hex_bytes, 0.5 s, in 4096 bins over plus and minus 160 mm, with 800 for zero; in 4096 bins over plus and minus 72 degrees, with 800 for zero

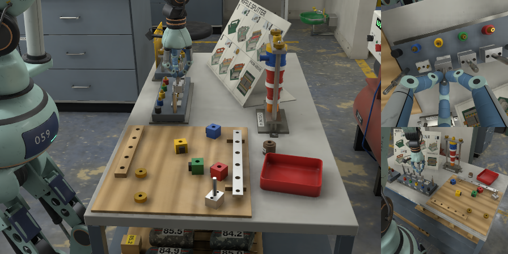R -57 513 1298, -2 100 1, 74 1 68, 5, tips 0 -11 146, 9 5 146, -8 4 146. Base. Camera 634, -1 48 88, 100 3 0

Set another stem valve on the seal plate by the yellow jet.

7FF7FD89A800800800FFF800800800800800800800800800800800800
